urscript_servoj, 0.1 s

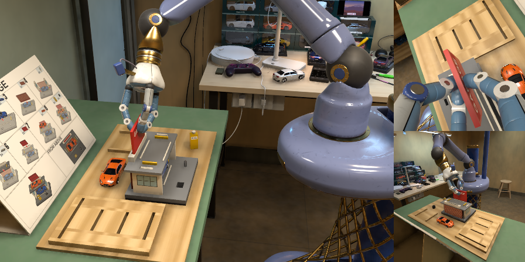R joints 52 48 63 96 -8 45 79, 591 53 186, 21 56 -80, 28 -82 -50, 2, tips 0 -7 146, 11 7 147, -6 2 146. Torso joints 539. Base. Camera 610 977 684, -14 -86 -49, -99 16 0
servoj([0.9063, 0.8310, 1.0950, 1.6691, -0.1476, 0.7912, 1.3743])
rq_move(251)
set_thumb([0.000, -0.007, 0.146])
set_index([0.011, 0.007, 0.147])
set_middle([-0.006, 0.002, 0.146])
set_torso([0.539])
set_base([0.000, 0.000, 0.0000])

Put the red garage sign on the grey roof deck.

servoj([0.9629, 0.8639, 1.0841, 1.6345, -0.1505, 0.8370, 1.2941])
rq_move(255)
set_thumb([0.000, 0.002, 0.141])
set_index([-0.003, -0.002, 0.138])
set_middle([0.007, -0.004, 0.138])
